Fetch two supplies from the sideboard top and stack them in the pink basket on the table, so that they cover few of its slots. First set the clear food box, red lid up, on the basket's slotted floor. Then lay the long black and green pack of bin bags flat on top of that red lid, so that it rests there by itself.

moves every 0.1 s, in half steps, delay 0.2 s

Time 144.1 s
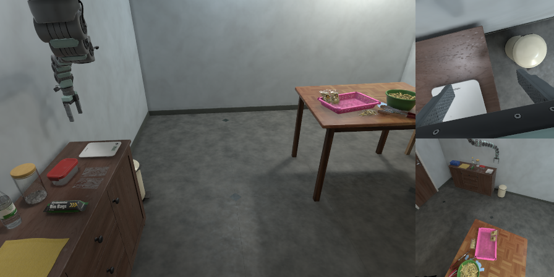C530 R284667626500600500500500600110e317563592

hold
Re494492504
Re490484505
Re485478505
Re483478504
Re481482504
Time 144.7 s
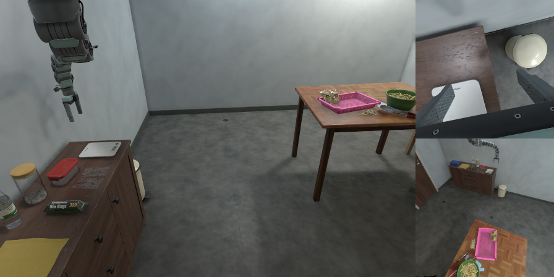C530 R284667626500600500500500600110e315560593

Re481486504
Re484484498
hold
Re482488497
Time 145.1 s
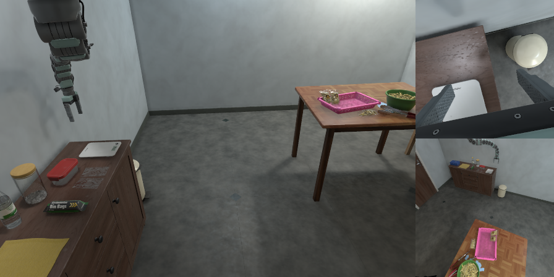C530 R284667626500600500500500600110e312557594

hold
hold
Re486498497
hold
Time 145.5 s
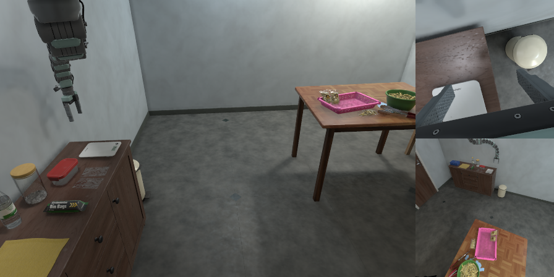C530 R284667626500600500500500600110e309555594

Re484498492
hold
hold
Re490504492
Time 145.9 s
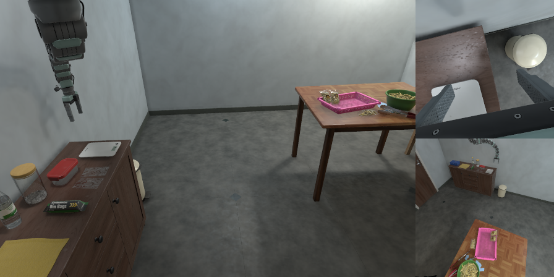C530 R284667626500600500500500600110e307555592

hold
Re489508485
hold
R497500497e489512483
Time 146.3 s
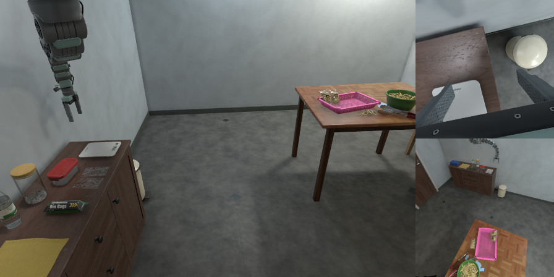C530 R284667626500600500500500600110e305556591

Re490516481
Re493516480
Re493516484
R499500502e496520481
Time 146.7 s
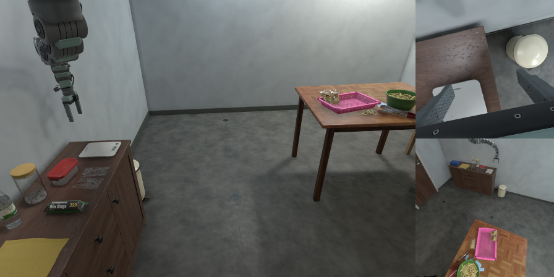C530 R284667626500600500500500600110e304559587

Re500524478
Re499528480
Re500528483
Re505532481
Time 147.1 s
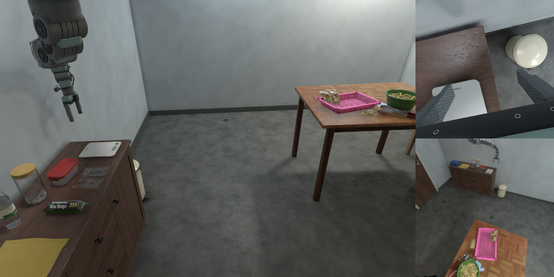C530 R284667626500600500500500600110e304562585

Re508536484
R502500501e511534487
Re515536489
R504504489500496500500e521544480
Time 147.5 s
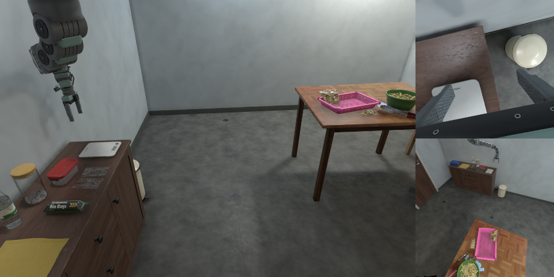C530 R284667626500600500500500600110e306570581

R512512464500486500500e533560459
R520516443500476500500e549564446
R521514441502472501500e563562454
R519514441500472500500
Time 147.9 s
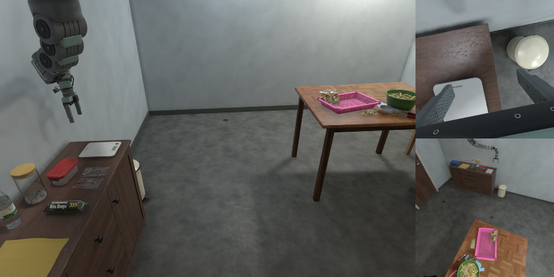C530 R286668620500600500491500600110e312581573

R519516434500470500500
R517518423500466500500
R520520416498462499500
R517520412496462500500
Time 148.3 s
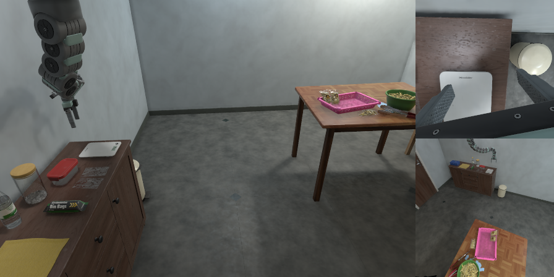C530 R290671606500600502469498595110e329592567

R514518415497464501500
R514518415497464501500e549518478
R513518413496462500500
R513516417496462500500
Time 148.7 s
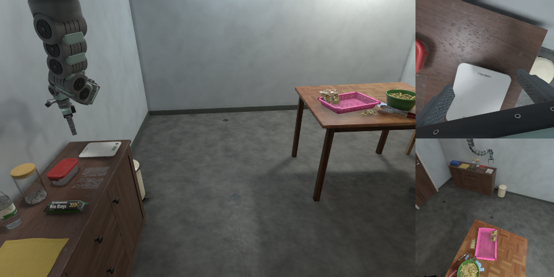C530 R293674588500600502444499583110e342598562

R511516416497462501500
R511518416497464501500
R509520416497464501500
R510522418498464499500
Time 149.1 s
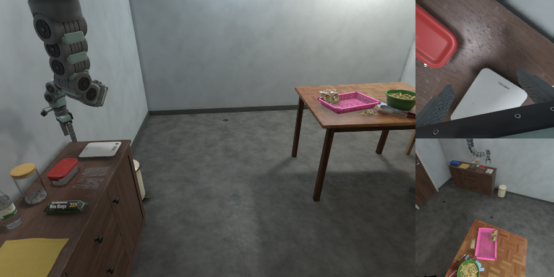C530 R296678570500600501423499564110e349601556

R506520419498462499500
R507522417498462499500
R507524417497462501500
R506526419497464501500
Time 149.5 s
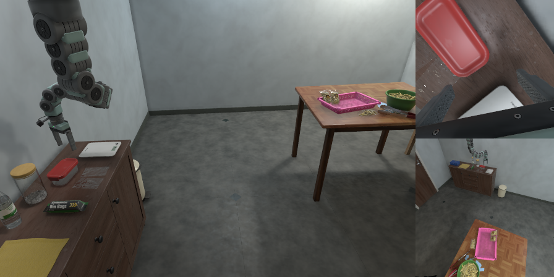C530 R298682552500600501409500541110e353605550

R505528420498464499500
R504528422498466499500
R501522442498476499500
R502512473498488499500
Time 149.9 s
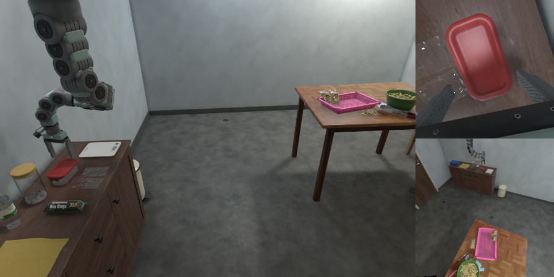C530 R299688536500600500401500516110e353608543

hold
hold
hold
R495524502500502500500
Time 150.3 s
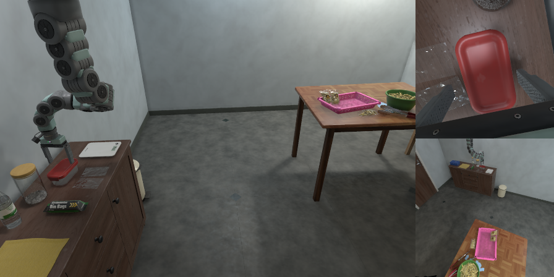C530 R300689532500600500401500511110e353609542

R488548504
R491560501
R495560502
R499554502
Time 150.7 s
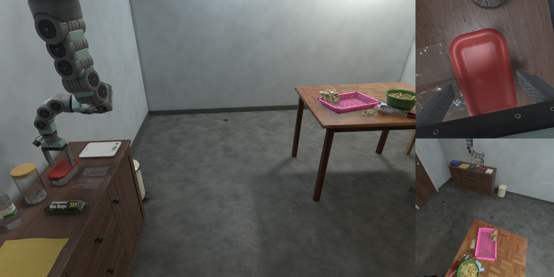C530 R298696533501600499401501511110e351612541

R498544499
R498524499
R500508500
hold
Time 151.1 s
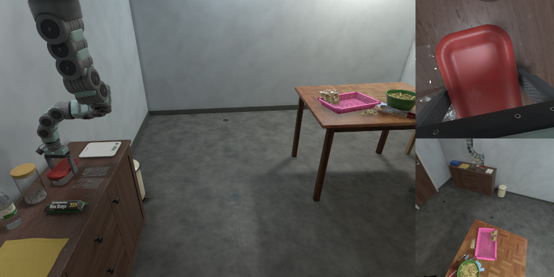C530 R298707532501600499401501511110e350618539

R499500502502500501479
hold
hold
hold
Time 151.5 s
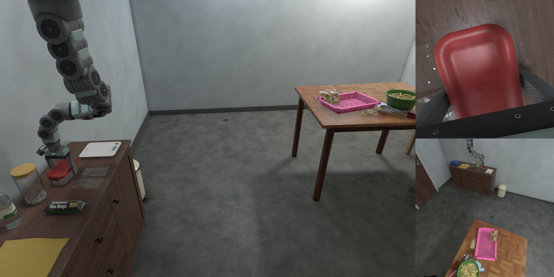C530 R298707533500600500401500511110e350618539

hold
hold
hold
hold
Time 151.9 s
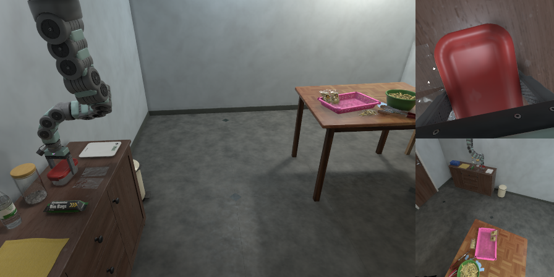C530 R298707533500600500401500511097e350618539

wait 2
R498470499
R498440499
R500414506497502501500
R505406515498506499500
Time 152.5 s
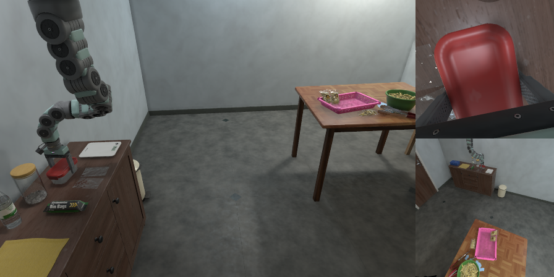C530 R298703533500600501401500511097e351617539

R513408539499514497500e515450534
R520422559499520497500e519454540
R528438582499526497500e526460542
R527450590498530499500
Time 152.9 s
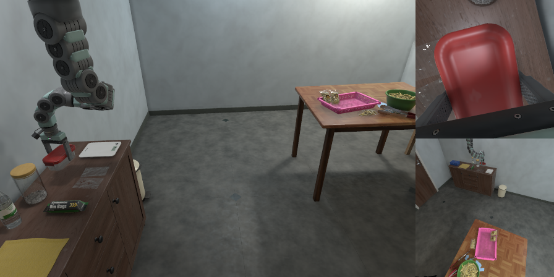C530 R300682540500600501402499520097e355605546

R531462596498534499500
R535470597500534500500
R532472598502534501500
R532472600501534498500
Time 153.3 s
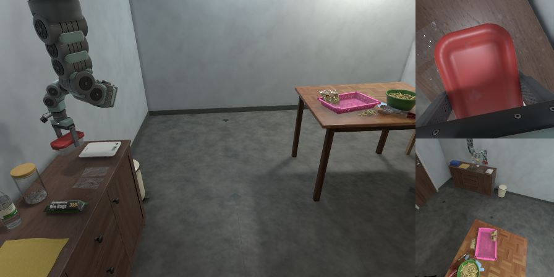C530 R306673559499600499409500542097e361599555

R532472600501534498500
R529470601502532501500e508484535
R532472600502532501500e507492531
R532474598503534499500e503486531
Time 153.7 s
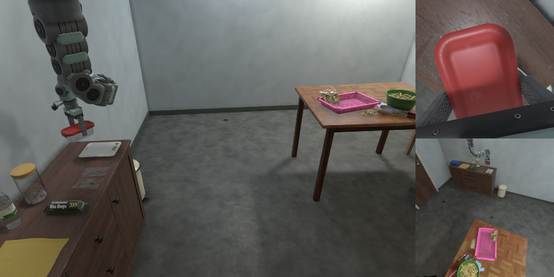C530 R313668581499600499422500563097e364595562

R532472600503534499500
R531474598503532499500
R528474588503530499500
R522478575503526499500
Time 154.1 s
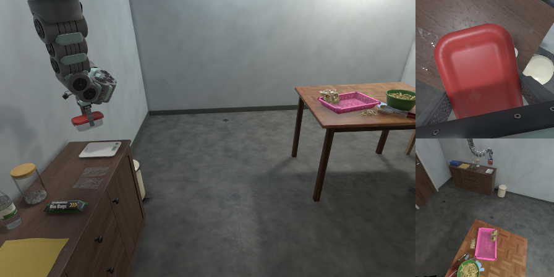C530 R319662601499600499440500580097e364591570

R515488544503516499500
R504494517
hold
hold
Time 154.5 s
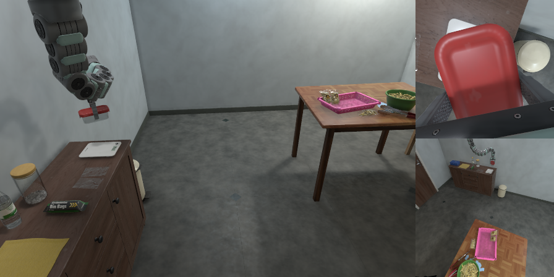C530 R322659612499600500450499587097e362588573

R500498500
hold
hold
R499498502
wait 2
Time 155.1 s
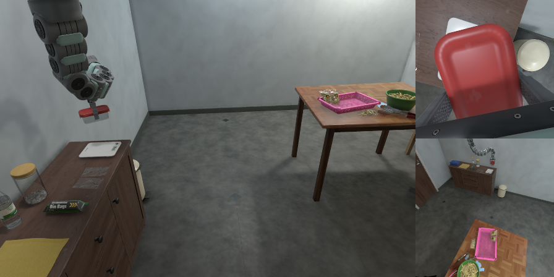C530 R322659612499600500450499586097e362588573

hold
B500500499
B500500490
B500500475
B500500458
